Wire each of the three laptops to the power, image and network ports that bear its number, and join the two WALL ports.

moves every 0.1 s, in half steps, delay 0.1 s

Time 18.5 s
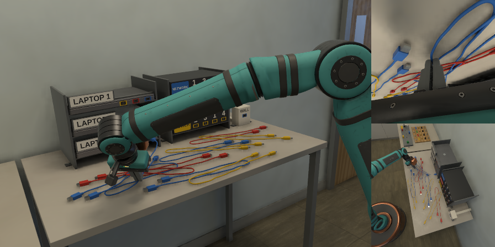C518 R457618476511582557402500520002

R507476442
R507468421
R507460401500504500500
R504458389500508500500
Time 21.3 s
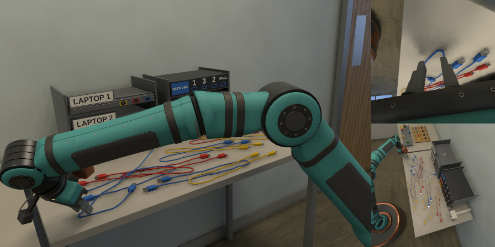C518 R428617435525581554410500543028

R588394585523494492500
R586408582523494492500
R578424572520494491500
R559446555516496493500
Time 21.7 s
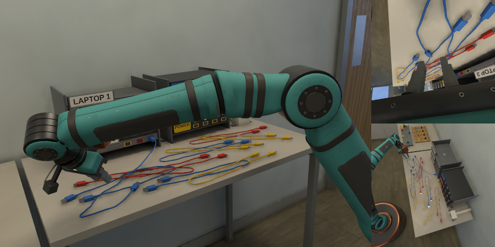C518 R440601448527574562408499540028

R540464537513498494500
R523478519
R512488508506500498500
hold
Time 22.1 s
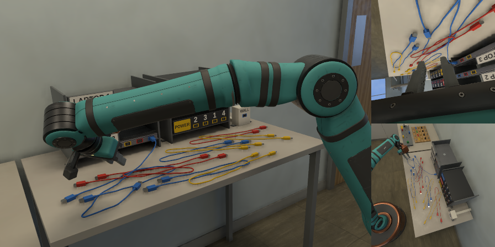C518 R447594455528568568408500539028

hold
hold
hold
hold
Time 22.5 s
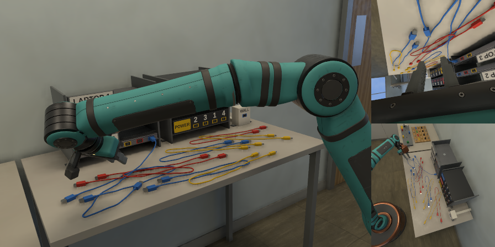C518 R448593456529567569408500539028

hold
R508482503500504500500
R517468515500508500500
R539460542500518500500
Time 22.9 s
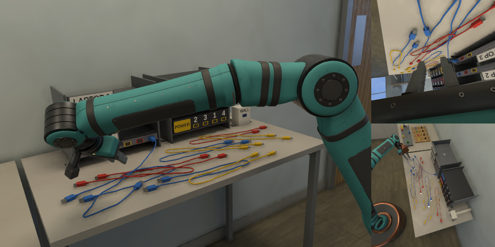C518 R448593456529567569408500539028

R566464572500528500500
R591478601502536499500
R607492618502540499500
R615506628502542499500
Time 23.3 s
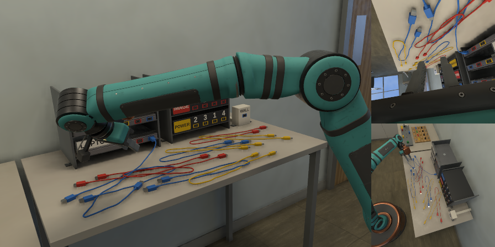C518 R458588468539566564415500552028

R617516629502542499500
R615526629502540499500
R615532628502540499500
R615538626503540497500
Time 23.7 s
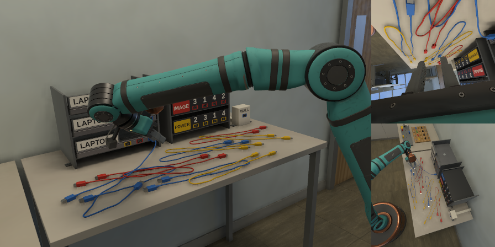C518 R476591488553566554429500570028

R614542624501540499500
R610550618501538498500
R603556609501536498500
R588560591501532498500
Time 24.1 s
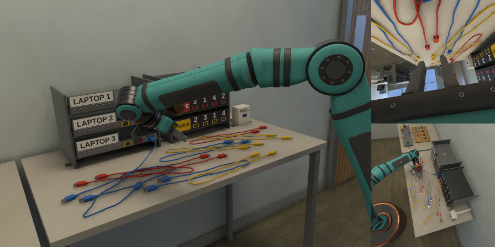C518 R494598508564565541446500584028

R572562570501528498500
R551554544501518498500
R534542526501512498500
R517524510
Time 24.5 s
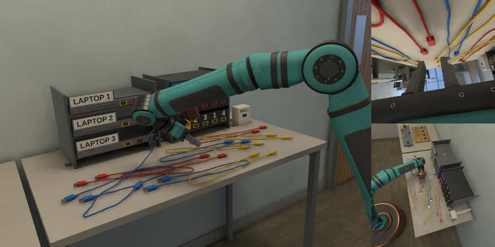C518 R505608519570564532459500591028

R509512504
hold
hold
hold
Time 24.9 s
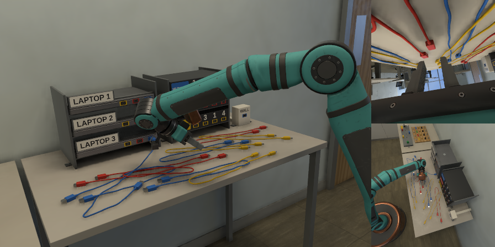C518 R506611520571564530460500592028

R512512503502498501500
R523528508503496499500
R526542509
R523546508
R514538504
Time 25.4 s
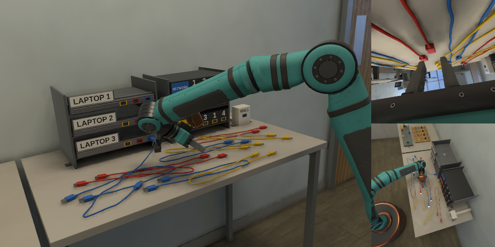C518 R509615521570563532459500591028

R508530501
R504516500
R503508499500500500472
hold
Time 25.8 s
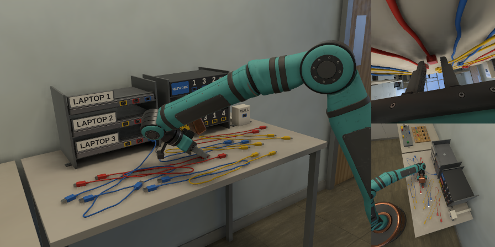C518 R510620522570563532459499591028

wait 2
R503496499
R503488499
R503478499
R503460499
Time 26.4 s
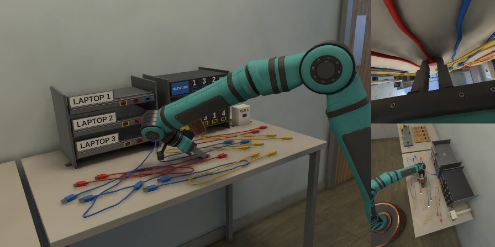C518 R510621522571563532459500591016

R503448499
R503446499
R503454499
R503472499
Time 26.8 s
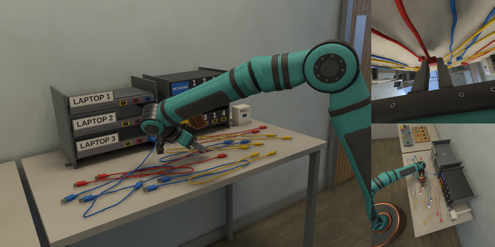C518 R510614522570563532459500591016

hold
hold
hold
R498484499500494500500
R493470501500486500500
